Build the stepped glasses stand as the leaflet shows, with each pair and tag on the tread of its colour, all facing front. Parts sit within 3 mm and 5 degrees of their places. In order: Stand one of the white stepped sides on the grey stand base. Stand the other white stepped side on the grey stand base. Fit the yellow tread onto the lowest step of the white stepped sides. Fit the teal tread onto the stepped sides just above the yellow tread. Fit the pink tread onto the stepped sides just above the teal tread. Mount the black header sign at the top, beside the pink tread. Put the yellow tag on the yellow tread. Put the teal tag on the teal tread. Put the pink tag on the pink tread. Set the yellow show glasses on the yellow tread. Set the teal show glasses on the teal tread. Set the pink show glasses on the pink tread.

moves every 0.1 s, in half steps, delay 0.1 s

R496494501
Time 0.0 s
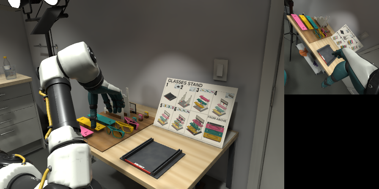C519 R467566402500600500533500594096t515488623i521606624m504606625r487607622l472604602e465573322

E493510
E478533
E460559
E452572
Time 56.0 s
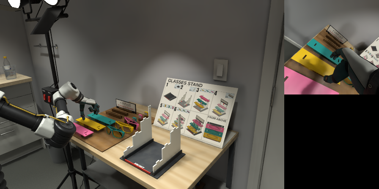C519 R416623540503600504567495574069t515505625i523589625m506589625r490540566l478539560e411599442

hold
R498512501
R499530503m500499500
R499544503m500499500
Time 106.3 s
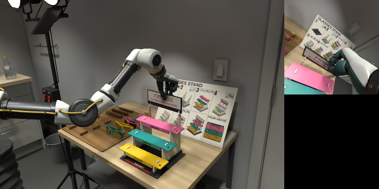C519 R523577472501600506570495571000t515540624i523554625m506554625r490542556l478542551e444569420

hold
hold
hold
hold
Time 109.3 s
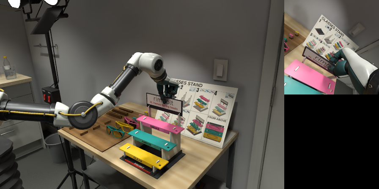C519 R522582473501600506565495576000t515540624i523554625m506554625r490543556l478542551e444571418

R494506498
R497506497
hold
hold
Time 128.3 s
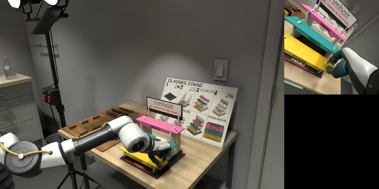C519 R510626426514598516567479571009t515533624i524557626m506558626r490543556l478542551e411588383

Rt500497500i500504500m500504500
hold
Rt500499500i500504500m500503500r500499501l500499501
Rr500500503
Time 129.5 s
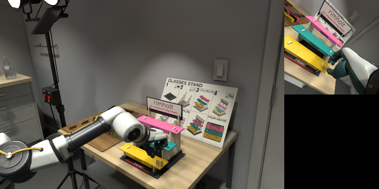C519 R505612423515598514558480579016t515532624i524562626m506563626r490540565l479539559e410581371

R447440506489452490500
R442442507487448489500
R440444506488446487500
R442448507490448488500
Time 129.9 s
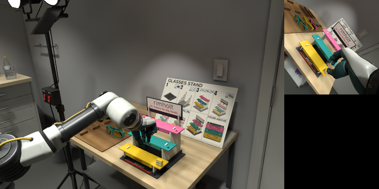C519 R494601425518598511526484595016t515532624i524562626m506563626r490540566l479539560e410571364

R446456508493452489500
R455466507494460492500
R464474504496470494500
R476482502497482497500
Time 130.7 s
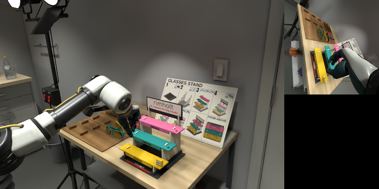C519 R485593426521597512494489599016t515532624i524562626m506563626r490540566l479539560e410565361

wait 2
Rt500498500i500502500m500499499
Rt500490502i499513502m500493494
Rt500475502i498528502m499482476
Rt501466500i496535499m500481460
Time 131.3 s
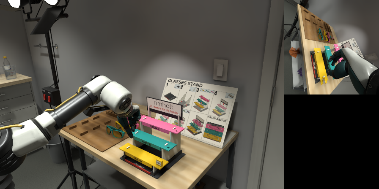C519 R485593426521597512494489599030t515520626i523577628m505552615r490540566l479539560e410565361

Rt501469497i493528496m500492461
Rt500480496i494515496m501500477
Rm501501491
Rm501500497
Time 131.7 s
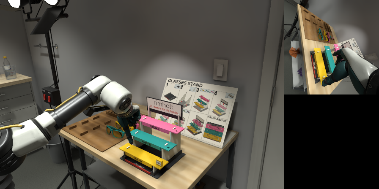C519 R485593426521597512494489599071t515489623i516605624m506543576r490540566l479539560e410565361

Rm500500498
Ri499500500 B501500503
B504501513
B509503528
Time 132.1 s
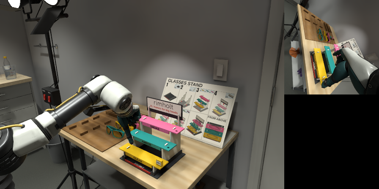C519 R485593429521597513492488599072t515488623i515605624m506543574r490540566l479539560e411565363

B514504542
B518505553
R499500506 B520506562
B522507568
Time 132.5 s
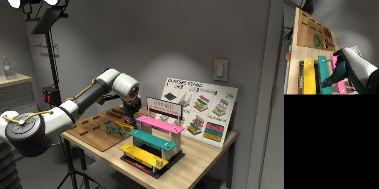C519 R486594465519597516477488597072t515488623i515605624m506543574r490540566l479539560e423565387

B523507571
B523507572
B522507569
B520507563
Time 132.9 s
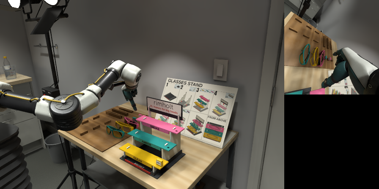C519 R478594513515597519457489589072t515488623i515605624m506543574r490540566l479539560e434565424

B517506554
B514504542
B509502529
B505501515
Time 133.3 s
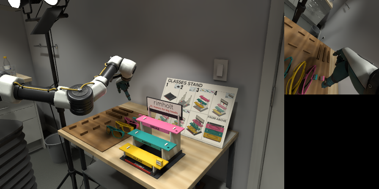C519 R468594542512597521445489583072t515488623i515605624m506543574r490540566l479539560e436565447

hold
hold
hold
hold
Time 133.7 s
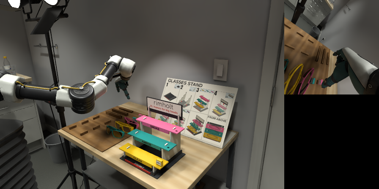C519 R468593542512597522445489582072t515488623i515605624m506543574r490540566l479539560e436565448

hold
hold
hold
hold
R502508496500496497500t500512502i500494502
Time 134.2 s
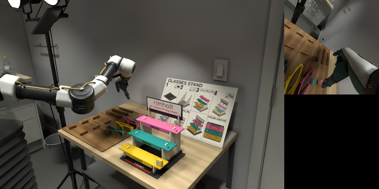C519 R468594543512597521445489582072t515488623i515605624m506543574r490540566l479539560e436565448

R510520494500494494500t500517502i500489502
R518538493499490490500i500488501
R524550491500486487500t500510500i500489500
R527568488500480484500t500509499i500491499
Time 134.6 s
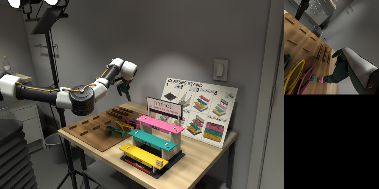C519 R471601542516596522438492578047t515505625i515591626m506543574r490540566l479539560e435569450

R531578487500478484500t500511500i500489500
R525578489498482486500t500511500i500489500
R518570493498484488500t500501500i500498500
R513556497499490493500t501505499i501494499m500500499r500500499l500500499
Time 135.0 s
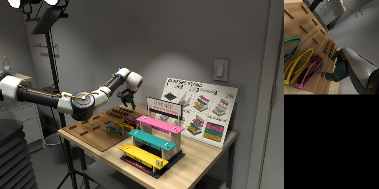C519 R477617540522594524428499569030t515516625i515579626m506543574r490540566l479539560e432577456

R507542499499494496500t500502500i500495500m500500501r500500501l500501500
R503520500t500503500m500500501l500500501
Rt500503500i500497500m501500500r499500500l501500500
Rt501509499i501491499m500500497r500500497l500500498
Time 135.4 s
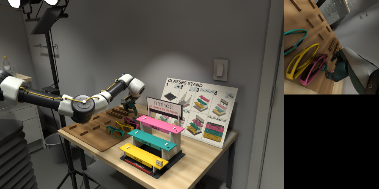C519 R479623540523594524426500567025t515519624i515574625m506543574r490540566l479539560e431580459

Rt499500500i499500500m499500500r500500499l500500499
Rt499497500i499503500m500500501r500500501l500500501
R500506500t499497500i499503500
R505526506t500499500
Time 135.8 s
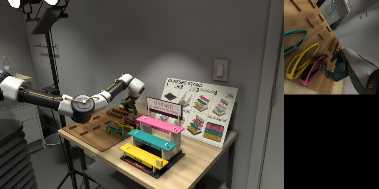C519 R479624540523594524426501568024t515520624i515574625m506543574r490540566l479539560e431581460

R509540511t500505500i500496500
R509544511502500499500
R505532509t500505500i500496500
R500514503t500504500i500496500
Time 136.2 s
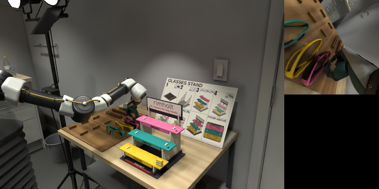C519 R481632543523594525426500568017t515525624i515570625m507543574r490540566l479539560e428584467

Rt500503500i500496500
Rt500503500i500496500
R497496497500500500500t500504500i500496500
Rt500499500i500499500
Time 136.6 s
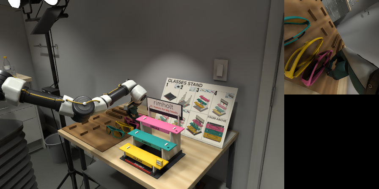C519 R482633543523594525426500567012t515528624i515566625m507543574r490540566l479539560e428584468

R496496498t501504499i501495499m500500499r500500499l500500499
Rt501510497i502490497m500500497r500500497l500500497
Rt501514496i502487496l501500497
Rm500500497r500500497
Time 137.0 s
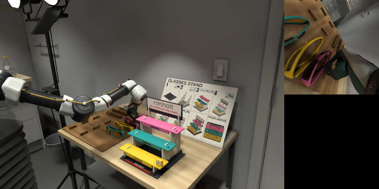C519 R482633543523594525426500567011t515529624i516565625m507543572r490540564l479539557e428584468

Rt501514496i501487496m500500497r500500497l501501498
Rm500500497l501500498
Rm500500497r500500497l500500498
R496492498m500500497l500500498
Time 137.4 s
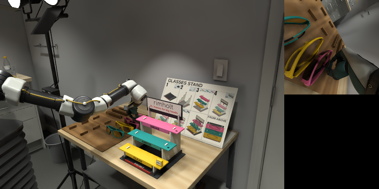C519 R482633543523594525426500567010t515529624i515565625m507544568r490540561l479540555e428584468

R496478498m500500497r500501497l500500498
R495458497
R492436496500498500500m500500497r500501498l500501498
R486422496501496502500
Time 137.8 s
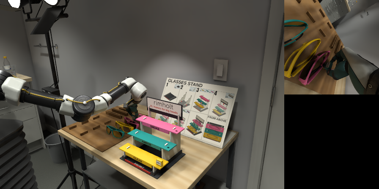C519 R481626543523594525426500567010t515529624i515565625m507544565r490541558l479540553e429582466

R476404494501494504500
R465398490500490506500t501513497m500501499r500501499l500501499
R456396485498488507500
R449400480497486505500
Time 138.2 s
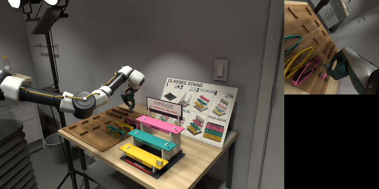C519 R475607541518595526422498562011t515529624i515565625m507544563r490542557l478541551e432575461

R447412477494486505500r499501499
R448426476493486504500
R458444481494490502500
R469462485496492501500
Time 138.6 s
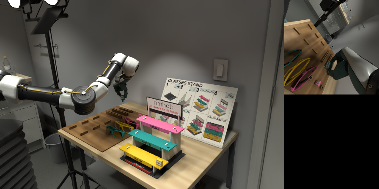C519 R465592537514596523417499555011t515529624i515565625m507545563r490542556l478542551e435569455

R481478490
R492490496498498501500
hold
hold
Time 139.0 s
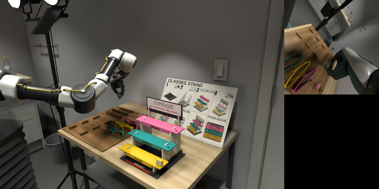C519 R464590536513597522416499554011t515529624i515565625m507545563r490542556l478542551e435568455

hold
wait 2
B498498499
B494495498
B490492496
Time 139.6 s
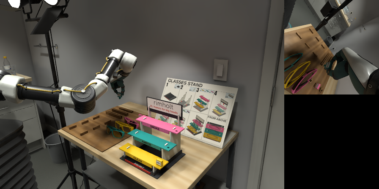C519 R464590536513597522416499554011t515529624i515565625m507545563r490542556l478542551e436568453

B486488494
B482485493
B478482491
B475480490
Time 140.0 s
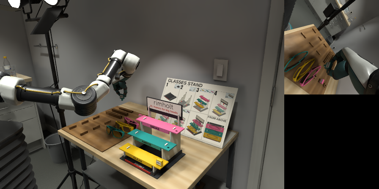C519 R470590525513597522417499555011t515529624i515565625m507545563r490542556l478542551e440567442

R495496497 B473477489
B470475488
B468473487
B466472487
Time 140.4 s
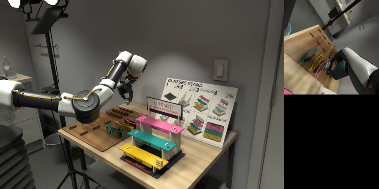C519 R479590505514597521419499558011t515529624i515565625m507545563r490542556l478542551e448567422

B465471486
B465471486
B466471486
B466472486
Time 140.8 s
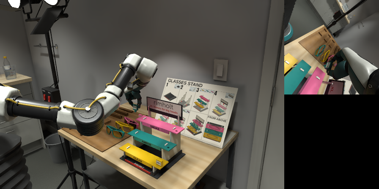C519 R490590480515597521421499562011t515529624i515565625m507545563r490542556l478542551e455567398

B467473486
B467473487
B469474488
B473477489
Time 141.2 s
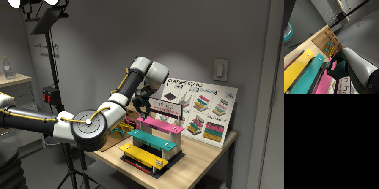C519 R499590458516597520424499564011t515529624i515565625m507545563r490542556l478542551e460567381

B476480490
B479483491
B482485492
B486488494
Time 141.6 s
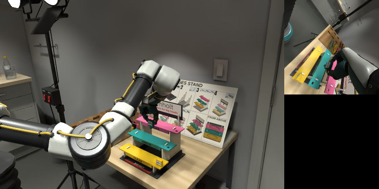C519 R506590438517597520426499567011t515529624i515565625m507545563r490542556l478542551e465567360

B490491496
B494495498
hold
hold
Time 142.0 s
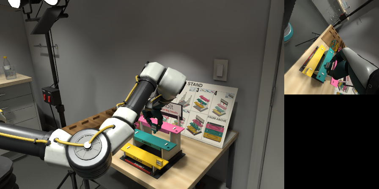C519 R508590431517597520427499568011t515529624i515565625m507545563r490542556l478542551e466567356

hold
hold
hold
hold
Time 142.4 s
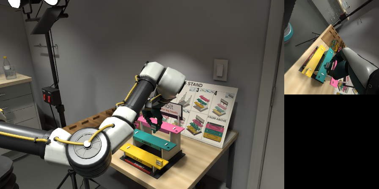C519 R508590432517597520427499568011t515529624i515565625m507545563r490542556l478542551e466567356

hold
hold
R509504502501500498500
R522516505505500497500
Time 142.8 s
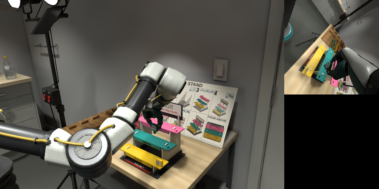C519 R508590431517597520427499568011t515529624i515565625m507545563r490542556l478542551e466568357

R535532511507500495500
R543544514506500492500
R539556519505498494500
R532560518505498494500
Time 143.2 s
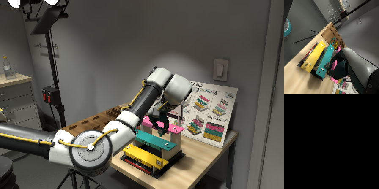C519 R516598434520595524426499568011t515529624i515565625m507545563r490542556l478542551e465573365

R518554515502498494500
R508540509501498496500
R500520503
R497504500
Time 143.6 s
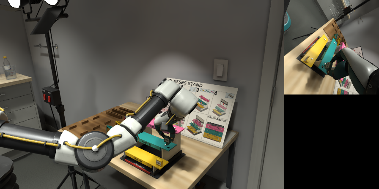C519 R520609437522594526425499566011t515529624i515565625m507545563r490542556l478542551e463577371

hold
hold
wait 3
R498498499497500500500
R500502500496502502500
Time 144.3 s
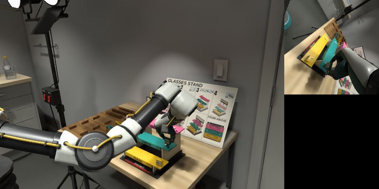C519 R521609437522594526425500566011t515529624i515565625m507545563r490542556l478542551e463577372

R499506502
R496508499
R497504497
hold
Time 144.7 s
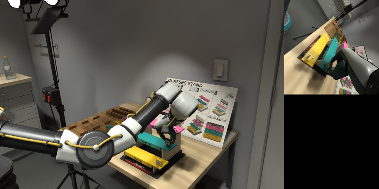C519 R521611437521595524426500567011t515529624i515565625m507545563r490542556l478542551e463577373

hold
hold
R494500498
R494506498
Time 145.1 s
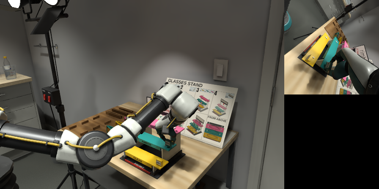C519 R521611437521595524426500567011t515529624i515565625m507545563r490542556l478542551e463578373

R497506497
R498502499
R496498499
hold
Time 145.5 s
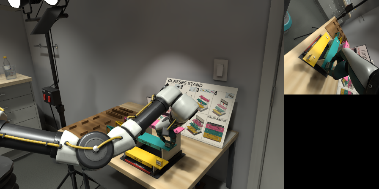C519 R521613437521595524426500567011t515529624i515565625m507545563r490542556l478542551e463578373

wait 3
Rt500507498i501494498
Rt499500500i500499500
Rt500498500i500502500
Rt500496500i500504500
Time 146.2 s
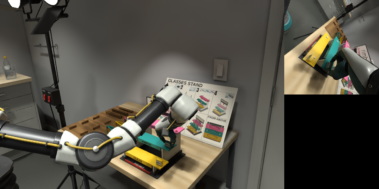C519 R521613437521595524426500567013t515528624i515566625m507545563r490542556l478542551e463578373

Rt500496500i500504500
Rt500496500m500500501r500500501l500500501
Rm500499506r500500503l500499504
Ri500501500m500498507r500499503l500499503
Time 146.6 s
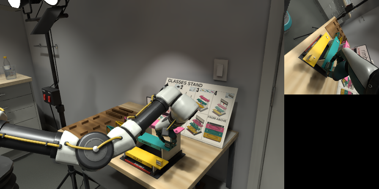C519 R521613437521595524426500567019t514523624i515570625m507544563r490542557l478542552e463578373

R495486496m499499507r500498506l501498505
R492470491m499500506r500500504l501500503
R491454485500502500500m500500502r500500504l501500502
R494446479m500500502l500500502
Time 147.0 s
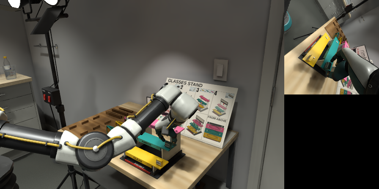C519 R521610436522595524426500567020t515522624i515571625m506543572r490541562l478540557e464577371

R500442484497510500500m500501502r500500502
R503438497496518502500r500500502
R505432512497530503500l501500501
R508422522499538504500r500499501
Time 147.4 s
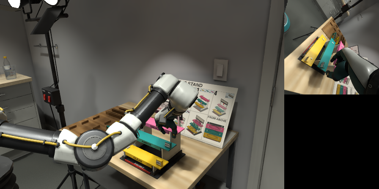C519 R521598434523595520432501573020t515522624i515571625m506543574r490541565l478540559e465573370

R508414525500544503500l501499501
R505412525502546504500
R504418524506544505500
R502428520507538504500
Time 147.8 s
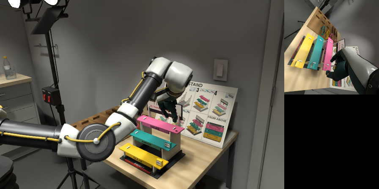C519 R524582440525596513458498591020t515522624i515571625m506544574r490540566l479539560e465570374

R501442514507530504500
R500456510506522502500
R499470507504514501500
hold
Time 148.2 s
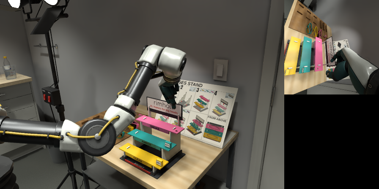C519 R525572443525596513477493597020t515522624i515571625m506544574r490540566l479539560e465569377

hold
R497496497
hold
Ri500500501
Rt500496501i501505501m500500504
Rt500486502i502516502m499504521
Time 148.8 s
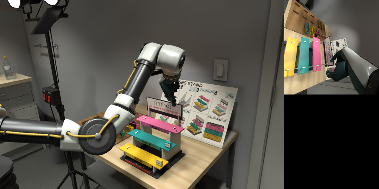C519 R525571443525596513478493597021t515522624i515572626m506544574r490540566l479539560e465569377

Rt501476501i504525500m498525542
Rt501474499i505526498m499548544
Rt500479497i506517498m501555526
Ri505508498m502532507
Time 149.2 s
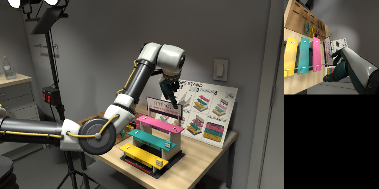C519 R525571443525596513478493597080t515496625i520601626m504579624r490540566l479539560e465569377

Rm501518499
hold
hold
hold
